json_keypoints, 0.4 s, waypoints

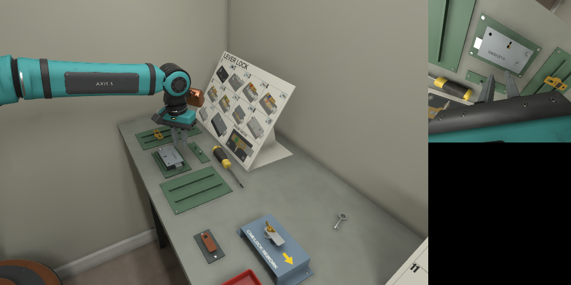R 739 -346 59, 0 0 -100, -20 98 0, 22. Camera 189 -865 574, 68 47 -57, 56 -83 -2
{"arm": {"points": [738.6, -346.2, 178.5, 742.8, -367.1, 58.6, 734.3, -325.7, 58.5]}}

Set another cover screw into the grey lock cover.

{"arm": {"points": [777.4, -400.1, 167.1, 791.5, -415.8, 47.1, 763.0, -384.5, 47.1]}}
